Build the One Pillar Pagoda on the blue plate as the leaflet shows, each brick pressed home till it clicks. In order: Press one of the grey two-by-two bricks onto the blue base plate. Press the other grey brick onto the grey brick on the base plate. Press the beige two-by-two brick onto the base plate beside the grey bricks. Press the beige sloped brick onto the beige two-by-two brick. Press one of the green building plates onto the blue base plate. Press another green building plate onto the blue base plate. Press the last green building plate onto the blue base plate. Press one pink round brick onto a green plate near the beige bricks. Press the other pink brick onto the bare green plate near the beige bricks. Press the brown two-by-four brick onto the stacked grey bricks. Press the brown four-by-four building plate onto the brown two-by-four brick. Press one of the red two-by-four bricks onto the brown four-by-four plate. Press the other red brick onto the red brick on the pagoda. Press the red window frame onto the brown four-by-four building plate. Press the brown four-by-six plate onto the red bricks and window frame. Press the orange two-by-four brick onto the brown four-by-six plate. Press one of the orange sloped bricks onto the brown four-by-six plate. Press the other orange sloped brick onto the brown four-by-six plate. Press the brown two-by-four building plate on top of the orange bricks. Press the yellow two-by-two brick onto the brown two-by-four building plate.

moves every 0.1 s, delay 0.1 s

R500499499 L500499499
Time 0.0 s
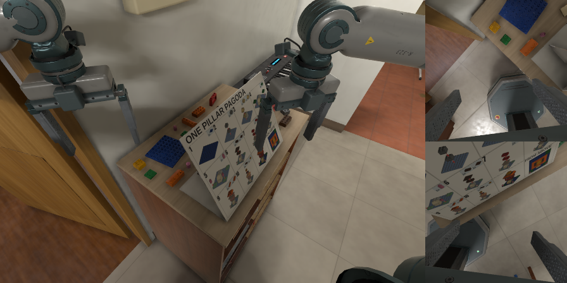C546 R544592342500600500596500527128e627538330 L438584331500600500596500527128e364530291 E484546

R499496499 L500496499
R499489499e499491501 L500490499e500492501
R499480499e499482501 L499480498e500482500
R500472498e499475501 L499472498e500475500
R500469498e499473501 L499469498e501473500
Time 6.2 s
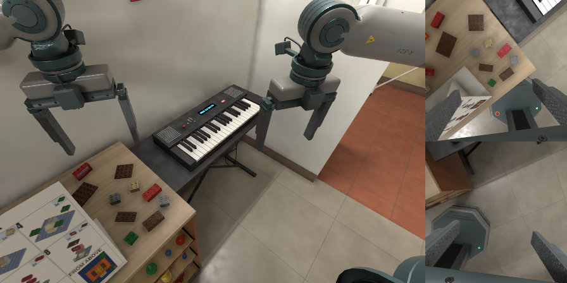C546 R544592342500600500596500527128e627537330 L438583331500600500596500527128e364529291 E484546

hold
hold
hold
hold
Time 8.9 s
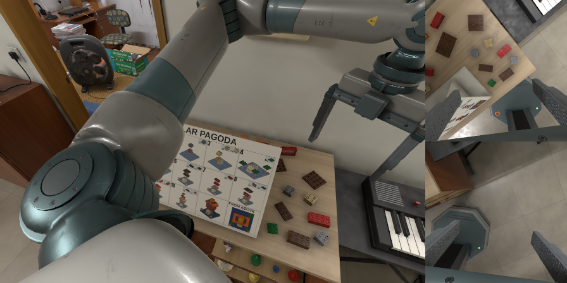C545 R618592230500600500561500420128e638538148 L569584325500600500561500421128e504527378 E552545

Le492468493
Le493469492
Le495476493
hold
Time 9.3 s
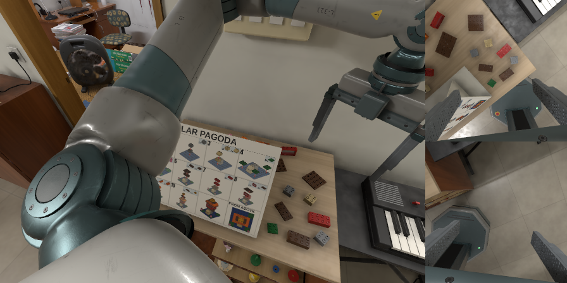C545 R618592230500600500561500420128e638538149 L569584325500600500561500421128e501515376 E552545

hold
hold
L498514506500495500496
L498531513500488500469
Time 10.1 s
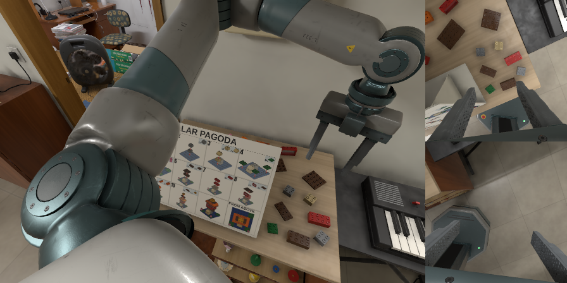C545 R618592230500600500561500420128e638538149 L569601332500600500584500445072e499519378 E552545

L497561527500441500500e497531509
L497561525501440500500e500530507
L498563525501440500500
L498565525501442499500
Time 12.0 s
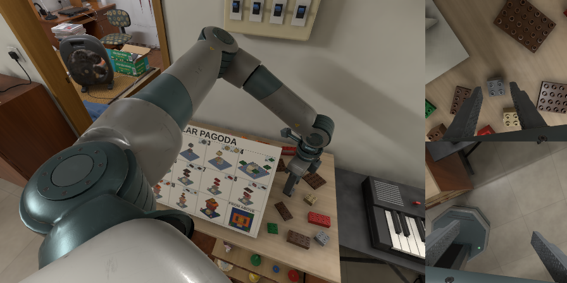C545 R618592230500600500561500420128e638537149 L568656351500600500569500572050e499550383 E552545

hold
L499506499
L499512499
L499516499
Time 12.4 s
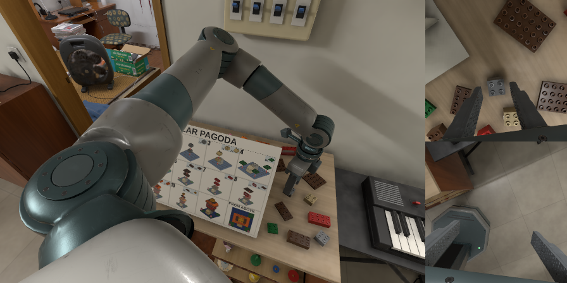C545 R618592230500600500561500420128e638537149 L568657351500600500569500572050e499550383 E552545

L499515500
L499511500
hold
hold
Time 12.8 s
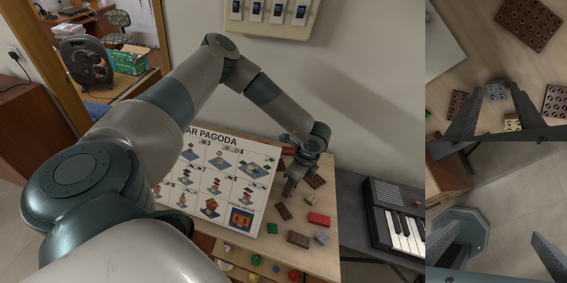C545 R618592230500600500561500420128e638537148 L568662351500600500569500572050e500553382 E552545

L499500499500500500460
L499500499500500500460
L499500500500500500469
L499500500
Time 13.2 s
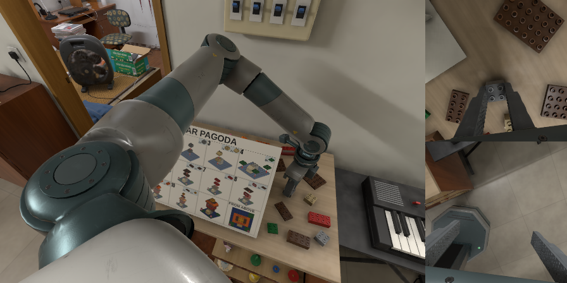C545 R618592230500600500561500420128e638537149 L568662351500600500569500572030e500554382 E552545

L498498501
L492489505
L483479512500499500500
L468475525500496500500
L453477538500492500500e445483513
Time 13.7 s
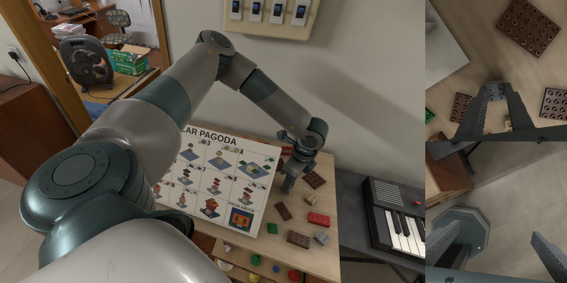C545 R618592230500600500561500420128e638537149 L565658354500600500569500572030e497552383 E552545

L443483546500489500500
L440487550500487500500
L441493552500486501500
L442495554500484501500
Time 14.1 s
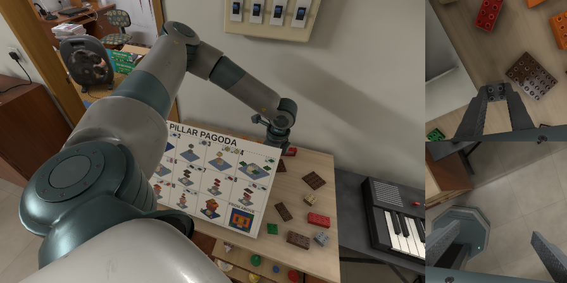C545 R618593230500600500561500421128e638538148 L547653369501600500559500581030e475548388 E552545

L444498555501483501500e442500498
L444499555501482501500
L444500555501483501500
L443501553500483500500
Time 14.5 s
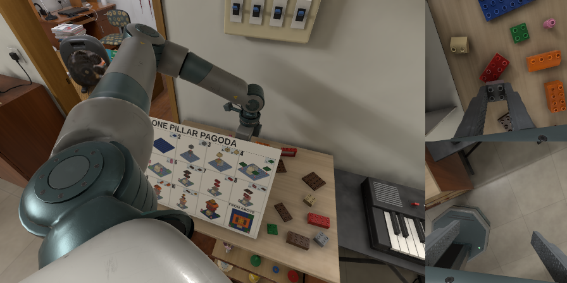C545 R618593230500600500561500420128e638538148 L527654389500600500541500591030e453549387 E552545

L441500551500484500500
L438500549501486500500
L437500546501490500500
L438502542501494500500
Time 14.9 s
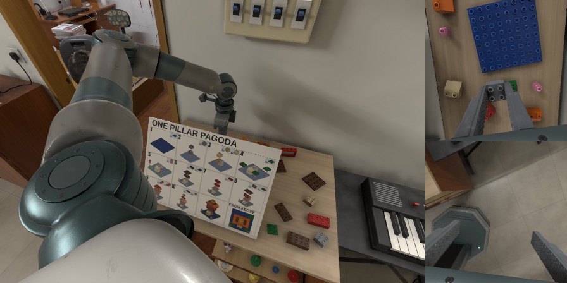C545 R619593230500600500561500420128e638538148 L507654407500600499524500597030e435551383 E552545

L449506533
L463510523
L480508512501499501500
hold
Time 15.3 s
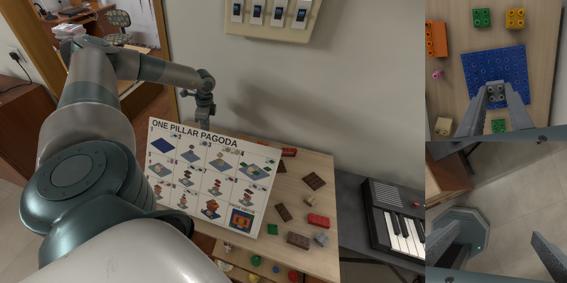C545 R619593230500600500561500420128e639538148 L490657418501600500520500598030e424553379 E552545

L498500500
hold
hold
L500504499
L500509499
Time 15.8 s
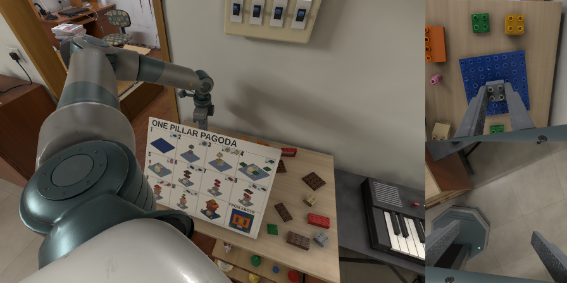C545 R619593230500600500561500420128e639538148 L489658419500600500519500598030e423553379 E552545

L500511498
L500510498
L500506498
L501502498
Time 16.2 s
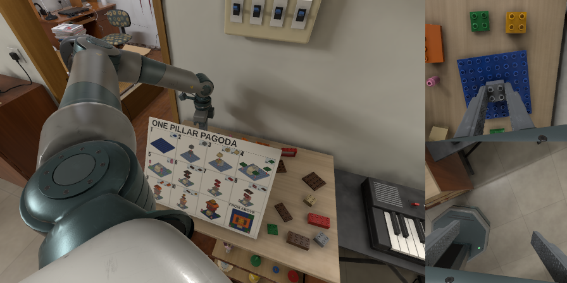C545 R619593230500600500561500420128e639538148 L489661419500600500519500598030e424554380 E552545

L501501499
L500501501
L499501500
L498502499
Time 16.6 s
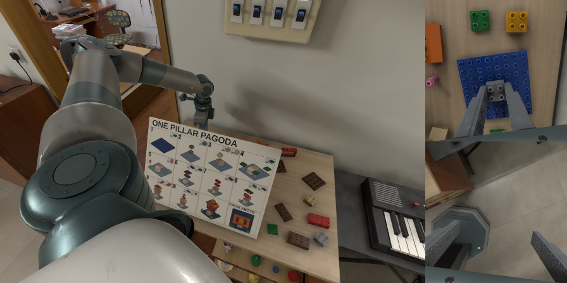C545 R619593230500600500561500420128e639538149 L489662419500600500519500598030e425554380 E552545

L498504498500500500500
L498507498
L498509498
L498511498
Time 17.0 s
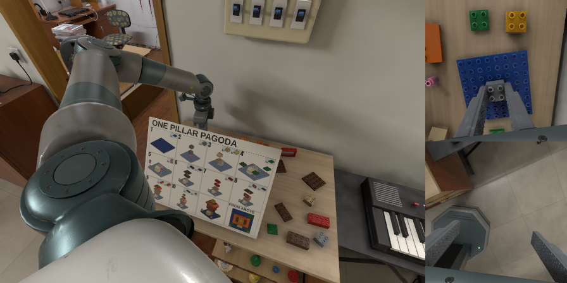C545 R619593230500600500561500420128e639538149 L489662419500600500519500598030e424554380 E552545

L498511498499500501500
hold
hold
hold
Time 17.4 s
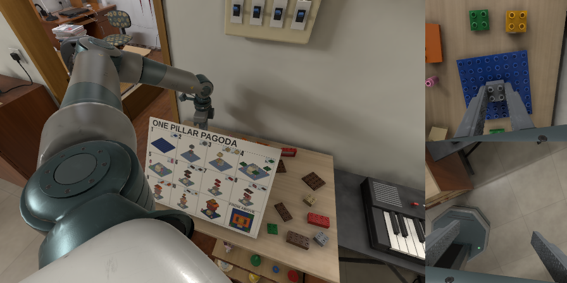C545 R619594230500600500561500420128e639539150 L489662420501600500519500598030e425555381 E552545

L499505499
L500500499500500501500
L500499498
L501500498
